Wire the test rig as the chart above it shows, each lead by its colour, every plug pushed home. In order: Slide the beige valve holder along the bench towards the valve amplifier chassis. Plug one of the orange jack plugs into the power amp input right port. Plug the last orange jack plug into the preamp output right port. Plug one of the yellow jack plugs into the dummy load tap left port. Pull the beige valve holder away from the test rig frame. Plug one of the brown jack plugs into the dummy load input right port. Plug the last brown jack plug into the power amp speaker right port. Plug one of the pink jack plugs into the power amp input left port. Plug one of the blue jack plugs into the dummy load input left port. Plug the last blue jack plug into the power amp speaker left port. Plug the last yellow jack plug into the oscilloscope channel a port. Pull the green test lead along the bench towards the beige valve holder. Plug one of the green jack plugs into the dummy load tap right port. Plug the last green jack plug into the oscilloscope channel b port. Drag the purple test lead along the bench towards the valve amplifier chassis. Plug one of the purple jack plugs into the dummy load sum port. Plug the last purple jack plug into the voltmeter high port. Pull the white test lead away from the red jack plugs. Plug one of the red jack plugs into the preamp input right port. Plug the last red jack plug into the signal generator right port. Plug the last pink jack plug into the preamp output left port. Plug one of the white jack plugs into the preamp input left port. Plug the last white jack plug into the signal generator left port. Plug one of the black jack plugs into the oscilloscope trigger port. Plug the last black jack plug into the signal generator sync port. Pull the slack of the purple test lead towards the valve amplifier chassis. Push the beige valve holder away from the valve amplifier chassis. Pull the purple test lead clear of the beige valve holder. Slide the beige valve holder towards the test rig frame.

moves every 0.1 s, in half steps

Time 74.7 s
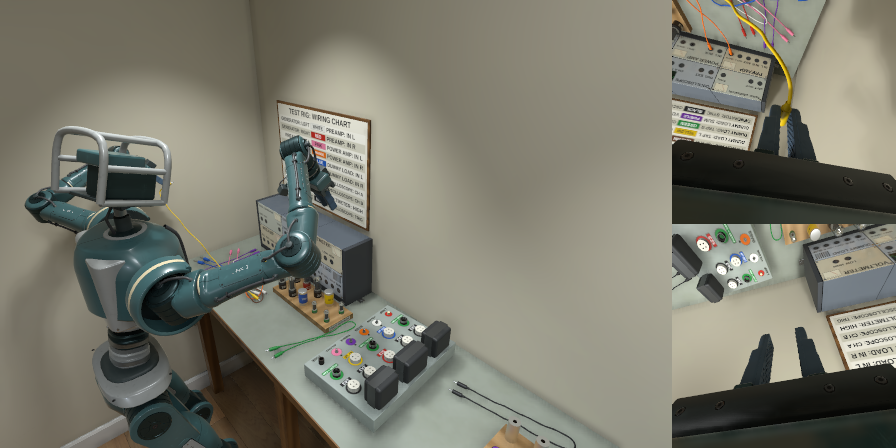C527 R494621520538586533434500575027e480615439 L326647632551574543435500576010e260632548

hold
hold
hold
hold
hold
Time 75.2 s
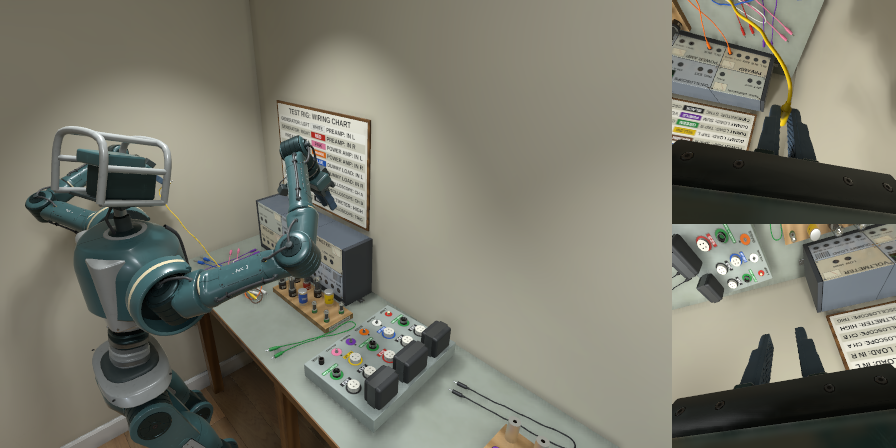C527 R494621520538586533434500575027e480615439 L326647632551574543435500576010e260632548

hold
hold
hold
L502490496
L505478491502504498500
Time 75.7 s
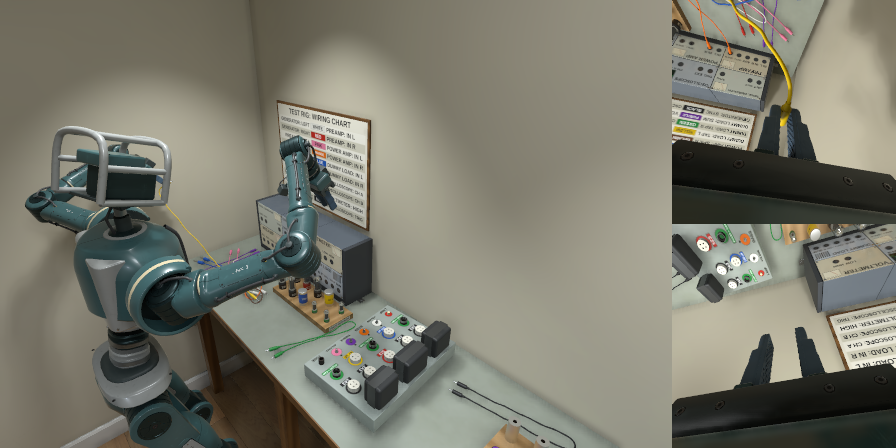C527 R494621520538586533434500575027e480615439 L326646632551574543435500576010e260632548

L511462487504508496500
L512448483504508496500
L516440478504510496500
L518436476505512493500
L518434474505512493500
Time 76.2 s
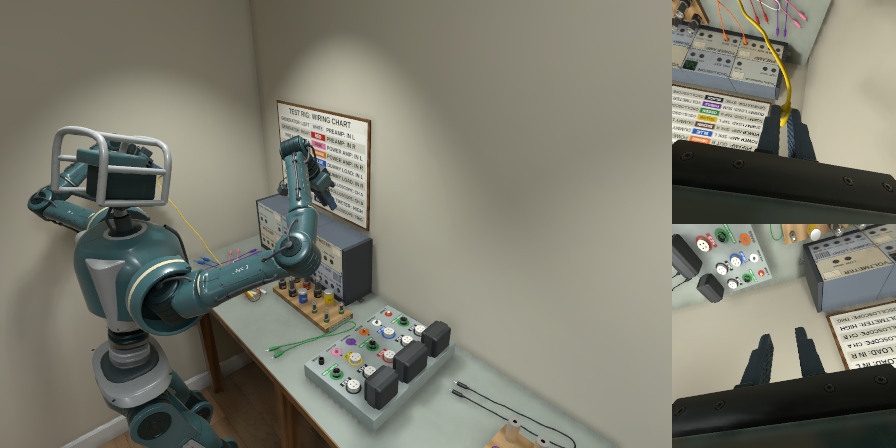C527 R494621520538586533434500575027e480615439 L330632627558570542442500581010e261632550

L516436476505510493500
L516436476503510494500
L516436476503510494500e513502529
L518438476503512492500
L522438474503512492500
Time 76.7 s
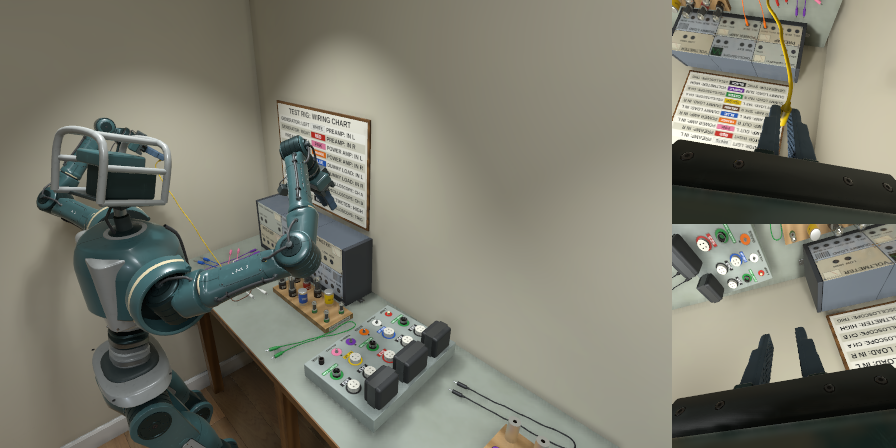C527 R494621520538586533434500575027e480615439 L334614620566565538450500587010e264631557

L529444471503510494500
L535450469503510494500
L541454468503510494500
L543456468503508494500
L545456466503508494500
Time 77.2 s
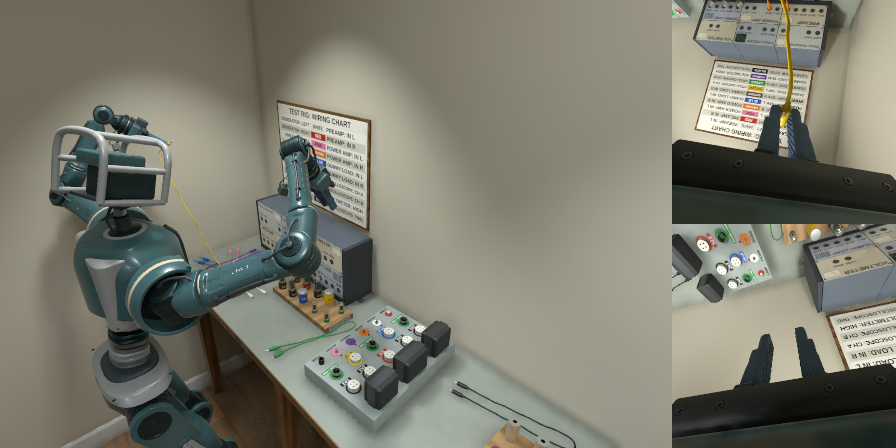C527 R494621520538586533434500576027e480615439 L344600612573560534458500591010e269628565

L547456464503510494500
L547454464503510494500
L545454464503510494500
L545454464503510494500
L545456464501510494500
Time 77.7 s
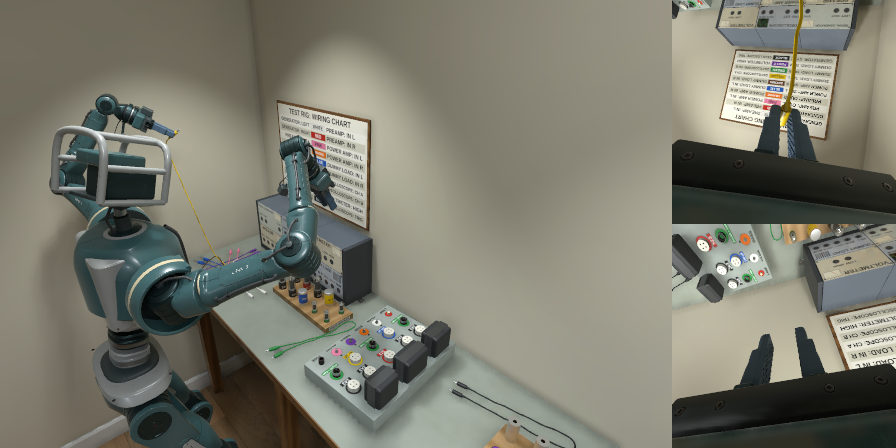C527 R494621520538586533434500576027e480615439 L356588602578555529466499594010e272617565

L545456464501510494500
L545458464503510492500
L543466464501508494500
L543476462502506496500
L544488458
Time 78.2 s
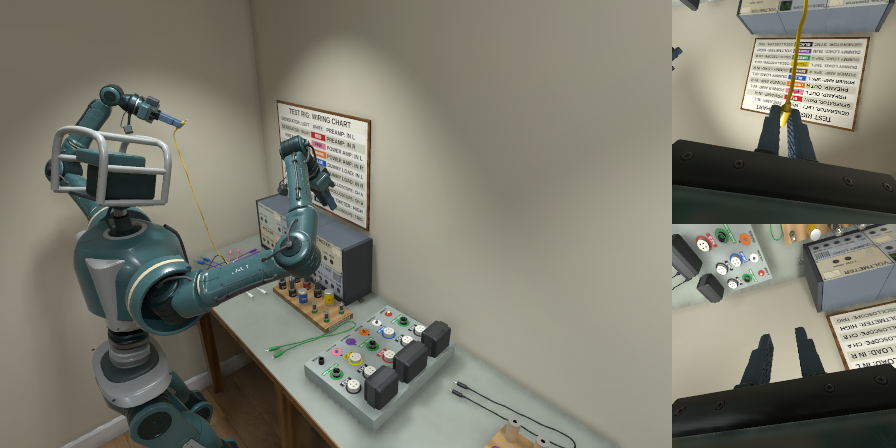C527 R494621520538586533434500575027e480615439 L368578592583550524473500596010e276606561

L542496458
L542498458
L542500458
L542502458e508470477
L542502458
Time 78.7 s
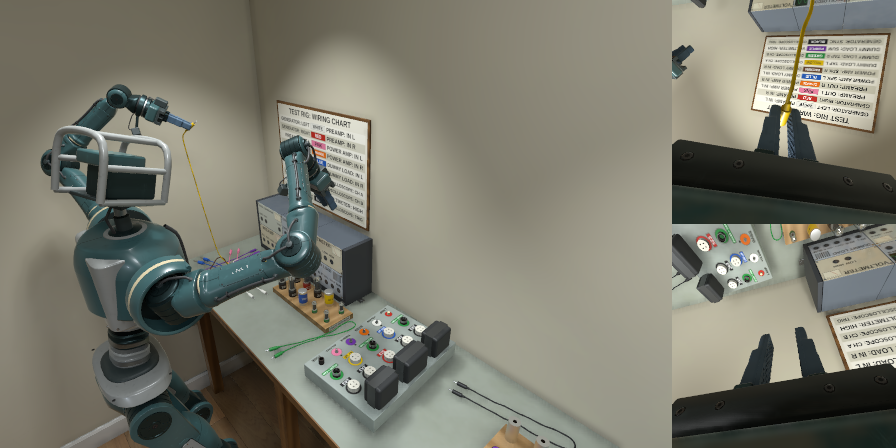C527 R494621520538586533434500575027e480615439 L380578581583550524473499596010e278598556

L542500456
L542500456e519474490
L542500458e522478500
L542500458e524478504
L540500460e524478504
